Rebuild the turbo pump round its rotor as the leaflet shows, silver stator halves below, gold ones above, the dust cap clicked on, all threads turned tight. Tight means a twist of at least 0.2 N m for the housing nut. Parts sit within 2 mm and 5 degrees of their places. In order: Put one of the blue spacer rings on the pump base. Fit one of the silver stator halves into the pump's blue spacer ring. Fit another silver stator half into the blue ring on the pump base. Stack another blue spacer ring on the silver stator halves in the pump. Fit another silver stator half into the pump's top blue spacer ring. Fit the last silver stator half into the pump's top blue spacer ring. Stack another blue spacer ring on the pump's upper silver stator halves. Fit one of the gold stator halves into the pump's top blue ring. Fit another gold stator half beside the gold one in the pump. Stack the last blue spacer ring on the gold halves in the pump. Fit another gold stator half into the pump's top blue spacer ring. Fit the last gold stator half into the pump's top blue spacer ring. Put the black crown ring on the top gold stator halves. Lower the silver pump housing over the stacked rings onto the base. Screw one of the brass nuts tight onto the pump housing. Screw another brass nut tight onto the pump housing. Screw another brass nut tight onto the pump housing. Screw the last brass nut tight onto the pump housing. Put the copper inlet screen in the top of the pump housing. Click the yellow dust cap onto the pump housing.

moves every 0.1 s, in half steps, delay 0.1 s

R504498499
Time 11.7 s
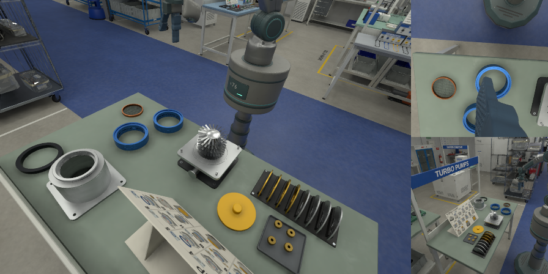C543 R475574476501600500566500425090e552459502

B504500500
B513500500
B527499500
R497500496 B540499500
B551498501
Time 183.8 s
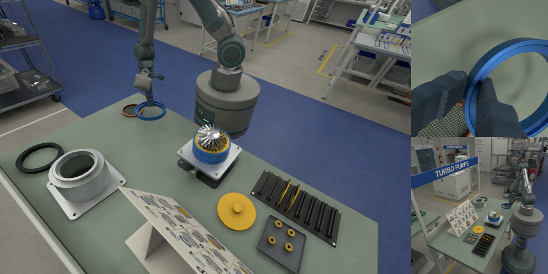C543 R446652465507595468516467407016e471500484

R542508589504526501500
R536518576504522501500
R523530547504514501500
R511536523
R505526505
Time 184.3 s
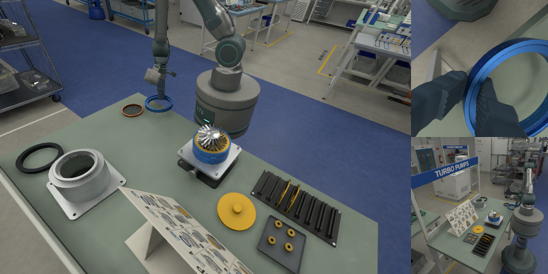C543 R454657484500595470499470405016e471502497

hold
R504496499498500500500
hold
hold
hold
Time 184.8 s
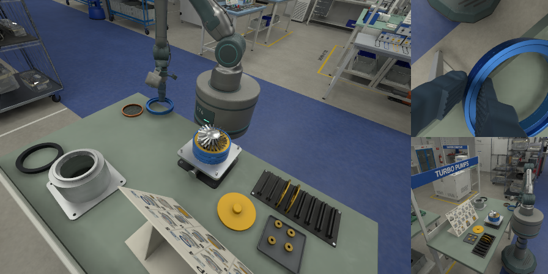C543 R454659484500595470499470405016e470504498

hold
R500496500
hold
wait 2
R502502500
R502510500
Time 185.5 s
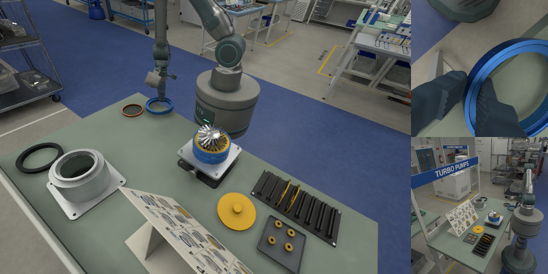C543 R454659484500595470499470405016e470504497

R502512500
R504510501
R504504501
hold
hold
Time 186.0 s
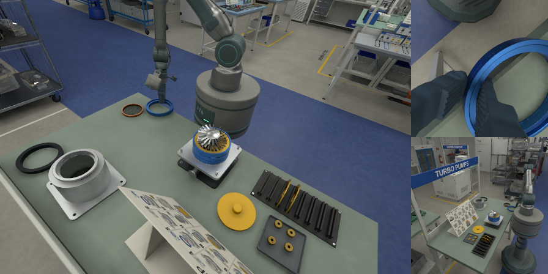C543 R454662484500595470499470405016e468506498

R504500497500500500513
hold
R504500497500500500500
hold
R502498500498500500500
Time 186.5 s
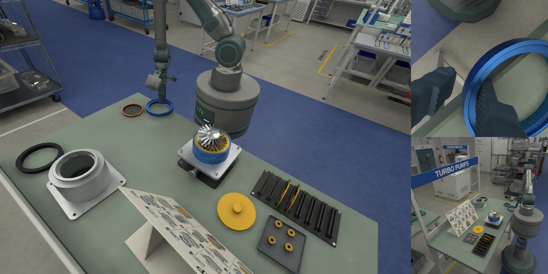C543 R454662484500596471499471404030e468506498

R502492498492500501500
R502488498482500501500
R504488497472500500500
R504490497464500501500
R502492498460500502500
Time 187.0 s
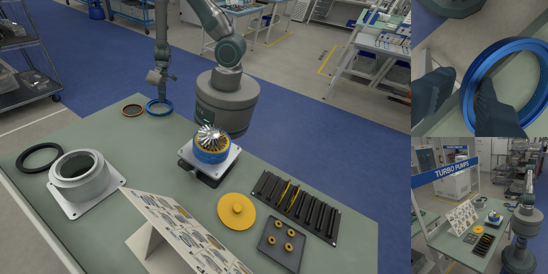C543 R454661483500590457499457410030e468508503

R502490500460502500500
R502490500460500500500
R502490502460500500500
R502490502460500500500
R502490502460500500500
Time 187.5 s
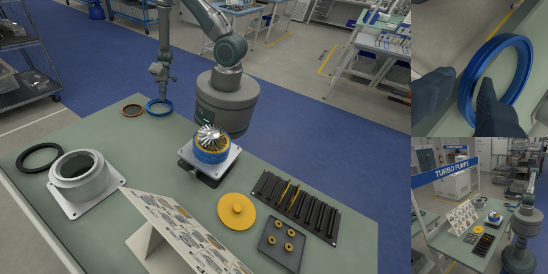C543 R454659483499569428499428431030e467518520

R502492502460500502500
R503494504460500502500
R503494504460500500500
R503494504460500500500
R503494504460500500500
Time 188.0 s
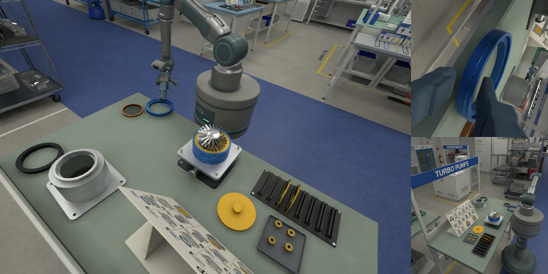C543 R454657484499536407500407464030e465539535

R503494504460502500497
R503496504460502500500
R502498502462500502500
R502500502468500501500
R502500500476500502500
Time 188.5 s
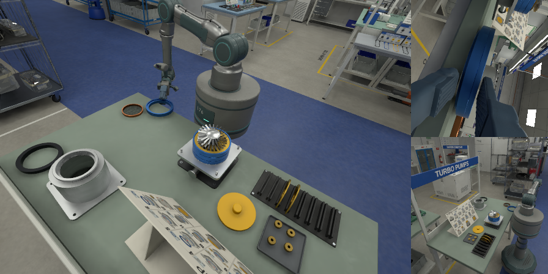C543 R454657485499504400500400496027e463560542

R502500498
R502500498496500501500
hold
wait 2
R504500499500500500473
hold
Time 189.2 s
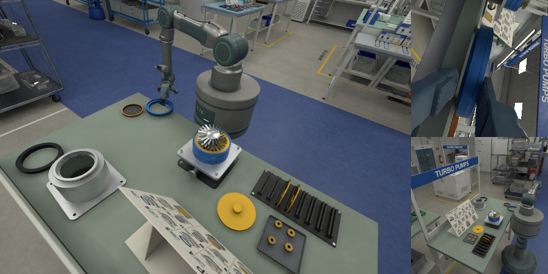C543 R454657485499498400501400502027e463564542

hold
hold
hold
hold
hold
hold
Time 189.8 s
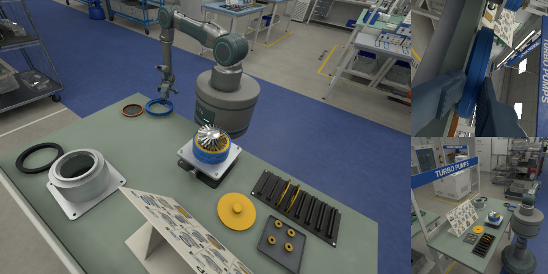C543 R454657485499498400501400502018e463564542

R502482500
R502462498
R502434490
R505416479500498498500
R506404459500494498500
R507402440500488498500
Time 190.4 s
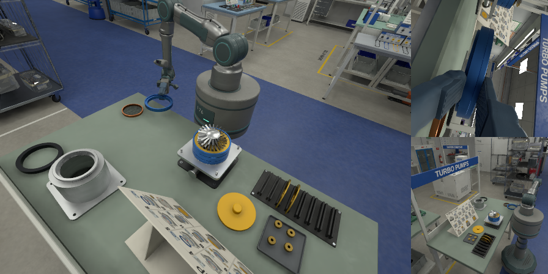C543 R454644483499499400499400501018e464547538

R509404426500486502500
R511408422501484504500
R518414416503482504500
R527422411502480502500
R538434405500480498500
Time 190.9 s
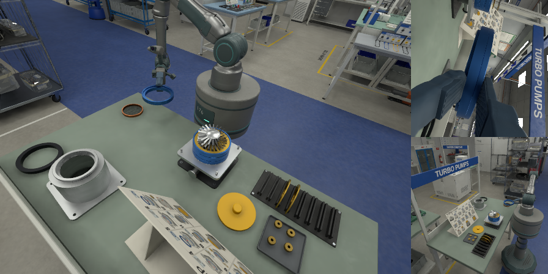C543 R456623465511503401501400497018e462528521

R546446402497478496500
R554458401495476493500
R558468400497474492500
R564474399497470494500
R566476399500468498500
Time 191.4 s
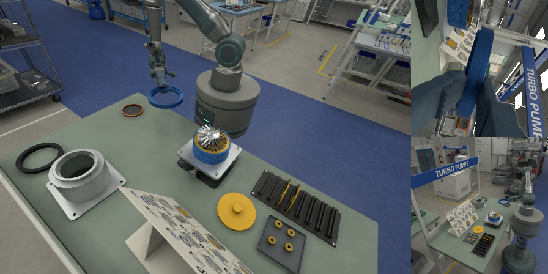C543 R468610438533502406497400497018e459514492

R566480401501464504500
R568482403499462508500
R571486405499462508500
R575490406501464504500
R579498409500464502500
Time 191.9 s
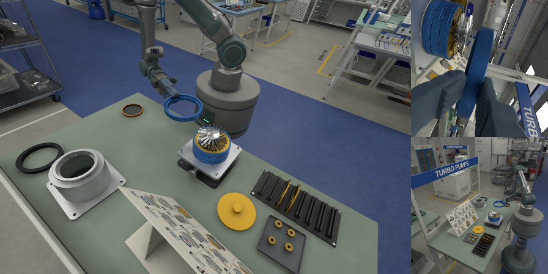C543 R483606415559505420502400495018e462509468

R582504415500466502500
R580510423498470502500
R573514434498476502500
R559518451498486500500
R544520467
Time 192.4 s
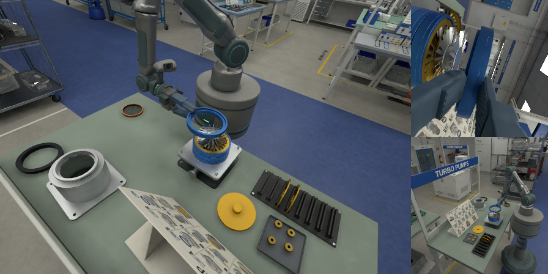C543 R504608392580508441507400495018e470510438

R524514484
R507506495500500500500
hold
hold
R502496502498500498500
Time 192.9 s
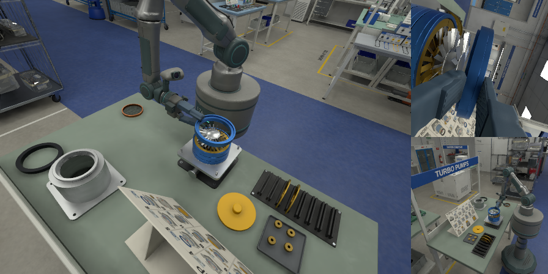C543 R509611389581509442507400495018e470512435

hold
R502502502
R502508502
R501512504
R497512505500500500500
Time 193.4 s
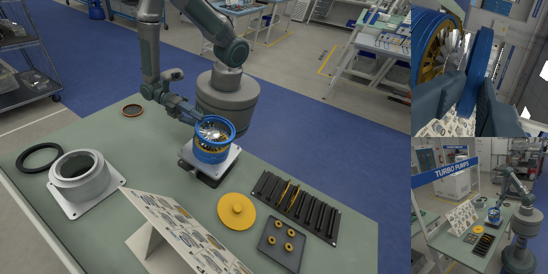C543 R509612389581508442507400496018e469514434

R497514505
R498516502
R500518502
R502518502
R502512502
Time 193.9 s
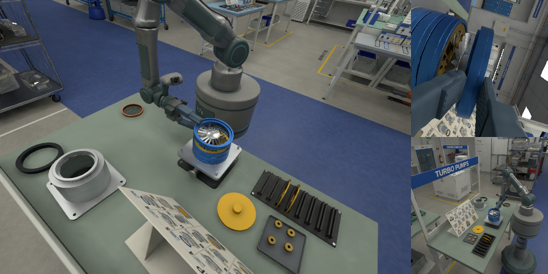C543 R508617390581508442507400495018e466518433

hold
hold
R502498502
hold
R502498502500500500510
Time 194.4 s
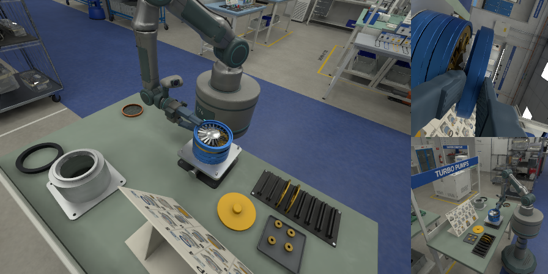C543 R508619390581509442507400495018e465519433

R502496500500500500504
hold
hold
R500500502
R499500504
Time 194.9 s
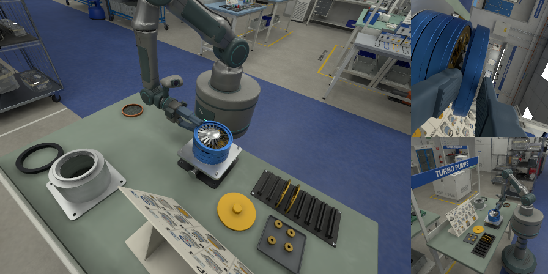C543 R508619390581509442507400495023e465518433

R489502510
R478504517
R477502520
R488498512
R502494500
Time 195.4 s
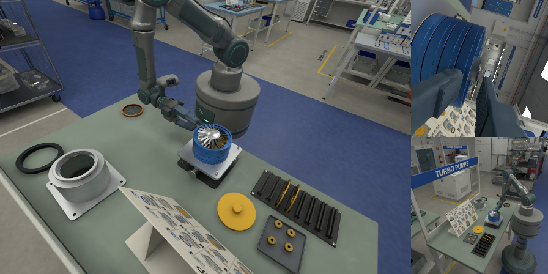C543 R504619393581508441507400495022e463520436

R511494494
R513496494
R511498494
R509498495
R508498497
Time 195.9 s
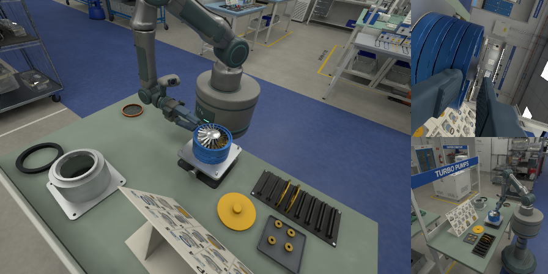C543 R506619392581509442507400495022e464519435

R506498499
R504498499
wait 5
R502498502
hold
hold
R491478509
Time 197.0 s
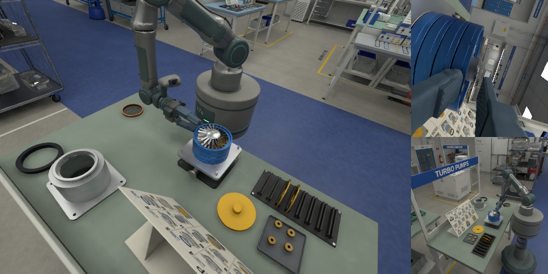C543 R506619391581509442507400495022e464519435

R482456517
R485434518505496503500
R498426510511488504500
R518446497518480510500
R534476487522476511500
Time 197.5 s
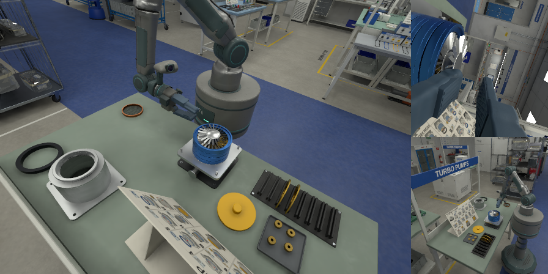C543 R504605394584516448511401488022e475504440

R540492484522474515500
R540494484523474517500
R540494486523476519500
R542496486523478521500
R544496483524480523500
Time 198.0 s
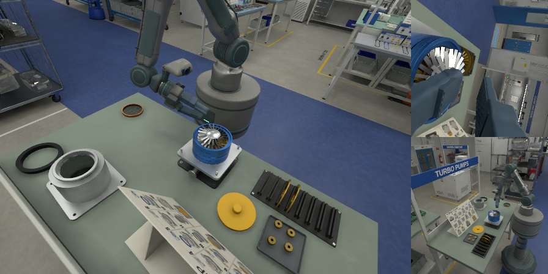C543 R514604390589537473530409472022e490495435

R546496481522480525500
R547498479520482527500
R549500478518482528500
R551504478518482528500
R551506476518482528497
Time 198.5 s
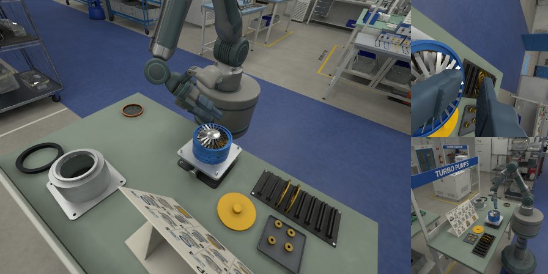C543 R525604385581558495553423464022e505490432

R553506474519484530500
R557508473517484530497
R560508471513486532500
R564510468511488533500
R569512463505492536500
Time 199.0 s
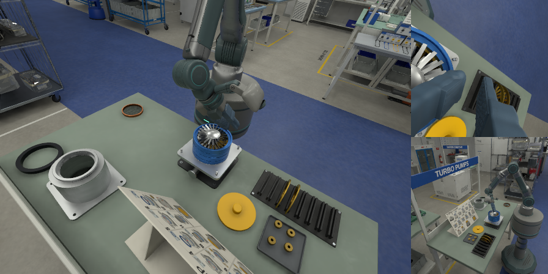C543 R541607376559579518578450463018e523487427

R575516459501494536497
R578520456497500537500
R578526454493506537500
R576534456491510536500
R572542457491514536500
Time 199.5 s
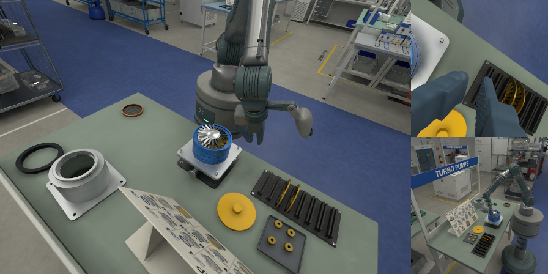C543 R561614364530594518590479463015e540488422

R567552462491518534500
R563558462491520532500
R559562465488522528500
R557562465485524524500
R548554473484520517500
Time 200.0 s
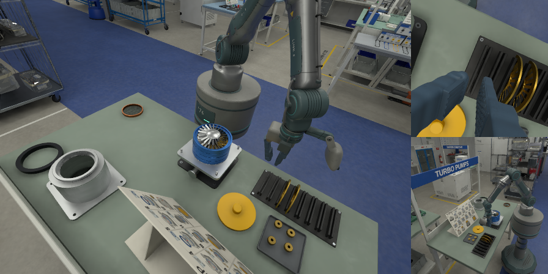C543 R577630354504600508585500448015e556497413

R536540481485516510500
R517518489
R504504497
hold
hold
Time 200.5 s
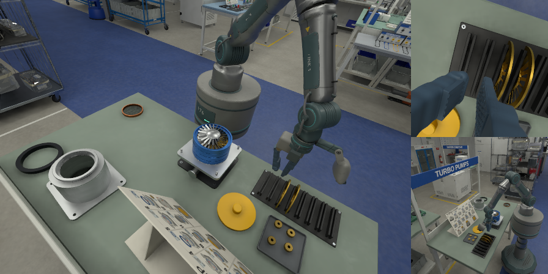C543 R582635351500600501582501442015e561500411

hold
hold
R499496504
hold
hold
R499498504
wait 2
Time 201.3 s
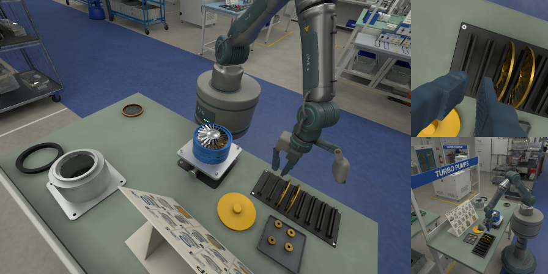C543 R581635351500600501582501442015e561499411

R517508491
R533520479
R546532469
R546538467
R531544479
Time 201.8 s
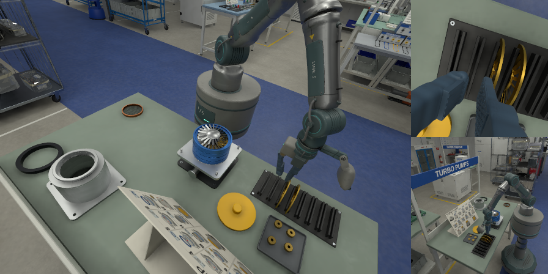C543 R588640346500600501582501442015e566507405

R515546494
R500538502
R497528505
R497514505
R499504504
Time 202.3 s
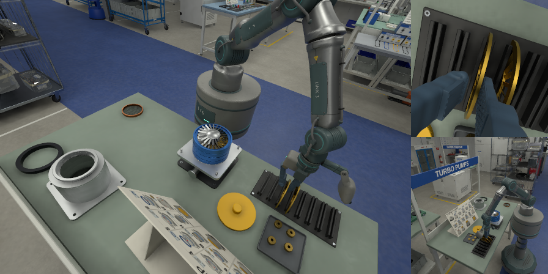C543 R590650344500600501582501442015e568513401

hold
hold
R500498502498502500485
hold
R501498504500500500500
hold
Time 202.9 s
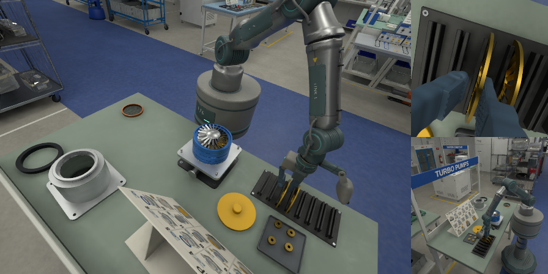C543 R590651344500600501581500441006e568512401

hold
hold
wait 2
R498474502
R498450502
R499420504
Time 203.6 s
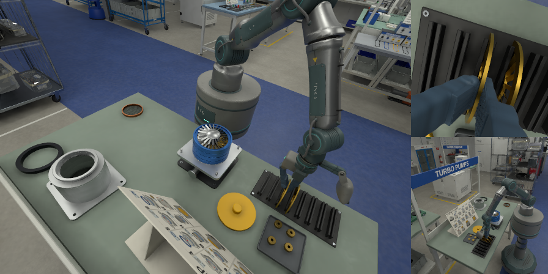C543 R590650344500600501581500442003e568512401

R499408504500496502500
R495418505503484504500
R489442508507472505500
R485470508509466507500
R485484508509464507500
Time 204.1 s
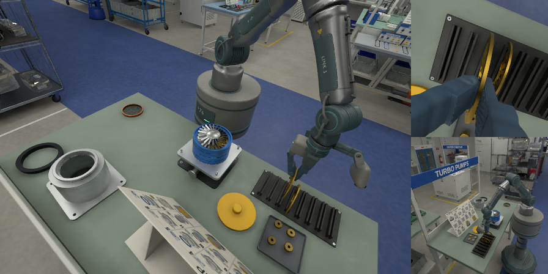C543 R589631345498600502587503450003e565502409

R485492508509462507500
R485490508509462505500
R485492508509464505500
R483492511509464505500
R483492511511464504500
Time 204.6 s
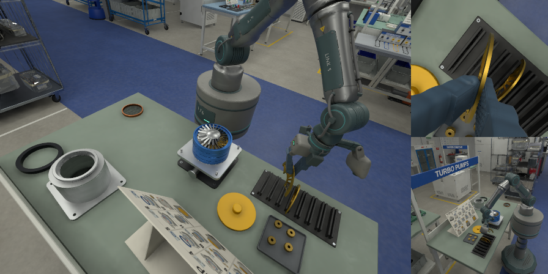C543 R585628346491599509598510485003e565503409

R485490510511464504500
R485490510513464504500
R485490510513464504500
R483490509513464504500
R481490509513464504500
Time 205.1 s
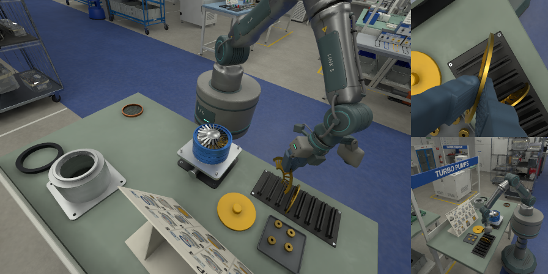C543 R581627348485598515598513516003e565503408

R481490511515464504500
R481490511515464504500
R481490511515464504500
R481488511515466504500
R479488511517466504500
